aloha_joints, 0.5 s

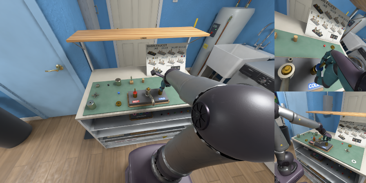R joints 27 1 12 115 -8 27 23, 489 -103 102, 6 11 -99, 87 -50 0, 13, tips 17 27 107, 18 65 108, 6 44 64, -10 41 58, -22 41 52. Torso joints 553. Base. Head -7 46. Camera 21 143 580, 69 -9 -72, -13 -99 0
[0.467, 0.016, 0.209, 2.006, -0.138, 0.469, 0.403, 0.14, 0.017, 0.027, 0.107, 0.018, 0.065, 0.108, 0.006, 0.044, 0.064, -0.010, 0.041, 0.058, -0.022, 0.041, 0.052, 0.553, 0.000, 0.000, 0.000, -0.130, 0.800]

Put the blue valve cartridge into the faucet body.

[0.471, 0.025, 0.203, 2.029, -0.114, 0.431, 0.411, 0.00, 0.017, 0.029, 0.106, 0.018, 0.060, 0.106, 0.006, 0.044, 0.065, -0.010, 0.041, 0.058, -0.021, 0.041, 0.052, 0.553, 0.000, 0.000, 0.000, -0.130, 0.800]
